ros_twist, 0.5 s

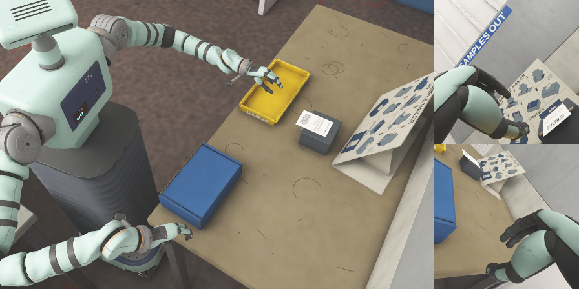R 489 -246 1065, 24 19 -95, 73 61 31, 35, tips 13 16 104, 18 63 106, 4 63 105. L 570 388 1058, 82 -14 -56, -55 9 -83, 27, tips 13 -11 105, 13 -66 106, 5 -37 62. Base. Camera 724 -553 2063, -21 52 -83, 93 38 0

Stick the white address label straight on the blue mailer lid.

right_twist: {linear: {x: 0.000, y: 0.000, z: 0.000}, angular: {x: 0.00, y: 0.00, z: 0.00}}
right_gripper: {position: 0.035}
right_thumb: {thumb_x: 0.000, thumb_y: 0.000, thumb_z: 0.000}
right_index: {index_x: 0.000, index_y: 0.000, index_z: 0.000}
right_middle: {middle_x: 0.000, middle_y: 0.000, middle_z: 0.000}
left_twist: {linear: {x: 0.000, y: 0.003, z: -0.002}, angular: {x: 0.00, y: 0.00, z: 0.01}}
left_gripper: {position: 0.016}
left_thumb: {thumb_x: 0.000, thumb_y: -0.006, thumb_z: 0.000}
left_index: {index_x: -0.002, index_y: 0.001, index_z: 0.000}
left_middle: {middle_x: -0.002, middle_y: 0.000, middle_z: 0.000}
cmd_vel: {linear: {x: 0.000, y: 0.000}, angular: {z: 0.000}}
